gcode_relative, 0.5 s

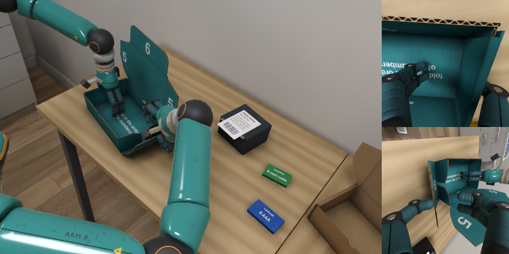R 516 -114 129, 3 67 -74, 3 74 67, 39, tips 0 -29 130, 12 28 130, -12 28 130. L 520 150 17, 1 -3 -100, 3 100 -3, 70, tips 0 46 146, 12 -44 146, -12 -39 145. Base. Camera 168 -622 768, 48 51 -71, 78 -62 8

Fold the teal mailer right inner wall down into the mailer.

T1 G91 G1 X-2.2 Y-68.0 Z-59.7 A0.7 B-0.2 C0.2 S40.4
T2 G91 G1 X0.0 Y0.0 Z0.0 A0.0 B0.0 C0.0 S70.6
T2 M100 (thumb) 0.0 -1.5 -0.6
T2 M100 (index) 0.0 1.0 -0.1
T2 M100 (middle) 0.0 0.9 -0.1
